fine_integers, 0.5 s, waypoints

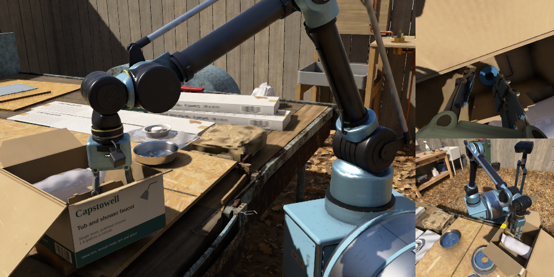R 110 720 147, 0 0 -100, 11 99 0, 48. Camera -749 750 594, 91 -25 -33, -28 -96 -2
11006,72013,14712,-1670,-31343,24,4774

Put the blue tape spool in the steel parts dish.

10794,73048,13701,9011,-30049,37,6335
